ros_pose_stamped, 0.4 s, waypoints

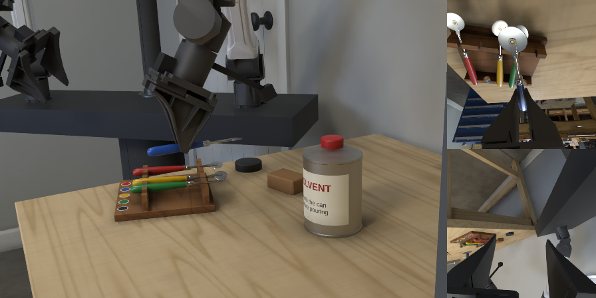R 288 -61 134, -15 76 -63, -95 6 30, 75. L 516 359 99, 33 -38 -86, 73 69 -3, 11. Camera 1258 733 334, -88 -37 -28, -37 93 -6
right_pose: {position: {x: 0.2877, y: -0.0615, z: 0.1341}, orientation: {x: -0.570, y: 0.700, z: 0.380, w: 0.200}}
right_gripper: {position: 0.0750}
left_pose: {position: {x: 0.5158, y: 0.3595, z: 0.0988}, orientation: {x: 0.378, y: 0.888, z: -0.115, w: 0.234}}
left_gripper: {position: 0.0111}

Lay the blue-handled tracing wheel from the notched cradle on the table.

right_pose: {position: {x: 0.2877, y: -0.0614, z: 0.1341}, orientation: {x: -0.570, y: 0.700, z: 0.380, w: 0.200}}
left_pose: {position: {x: 0.5636, y: 0.4324, z: 0.0881}, orientation: {x: 0.249, y: 0.931, z: -0.084, w: 0.253}}
left_gripper: {position: 0.0011}
